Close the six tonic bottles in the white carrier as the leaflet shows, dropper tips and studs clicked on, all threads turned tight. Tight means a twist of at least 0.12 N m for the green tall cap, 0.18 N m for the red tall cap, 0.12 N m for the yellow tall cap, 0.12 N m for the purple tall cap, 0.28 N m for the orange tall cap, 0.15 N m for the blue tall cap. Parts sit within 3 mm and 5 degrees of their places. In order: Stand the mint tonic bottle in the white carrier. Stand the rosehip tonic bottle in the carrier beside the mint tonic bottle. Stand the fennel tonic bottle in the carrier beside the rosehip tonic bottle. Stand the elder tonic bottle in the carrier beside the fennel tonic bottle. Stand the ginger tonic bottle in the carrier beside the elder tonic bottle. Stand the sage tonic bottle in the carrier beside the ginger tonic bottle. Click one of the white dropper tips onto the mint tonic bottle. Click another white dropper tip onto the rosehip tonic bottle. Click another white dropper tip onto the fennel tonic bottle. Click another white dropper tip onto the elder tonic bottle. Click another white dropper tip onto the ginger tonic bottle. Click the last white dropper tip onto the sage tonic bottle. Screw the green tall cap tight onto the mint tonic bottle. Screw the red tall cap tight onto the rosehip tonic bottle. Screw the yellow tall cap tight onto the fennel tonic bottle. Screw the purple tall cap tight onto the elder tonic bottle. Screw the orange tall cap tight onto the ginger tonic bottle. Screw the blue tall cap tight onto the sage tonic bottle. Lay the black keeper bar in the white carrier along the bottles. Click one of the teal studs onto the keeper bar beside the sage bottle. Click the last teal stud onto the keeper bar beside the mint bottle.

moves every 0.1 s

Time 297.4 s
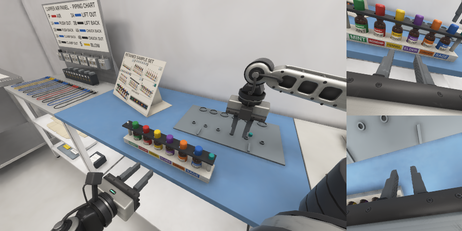C533 R561580350500600499586500450026e613532300 L480592323550517585586500450041e400577227

R544517537
R543517537
R541517535
R534518529
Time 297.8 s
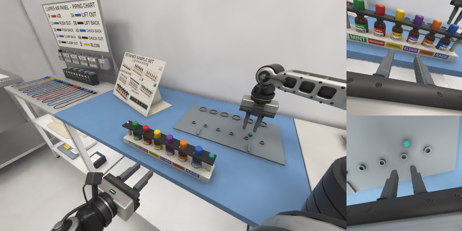C533 R580587366500600499586500450026e612532301 L480592323550517585586500450041e400577227

R523519520
R512516512
R504510505
R500504501
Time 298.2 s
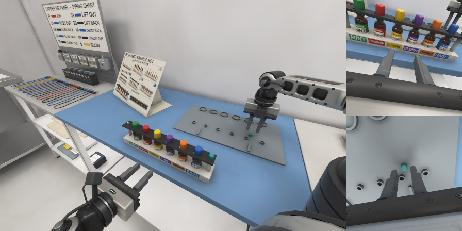C533 R587594371500600500586500450026e611532304 L480592323550517585586500450041e400577227

hold
hold
hold
R500506500
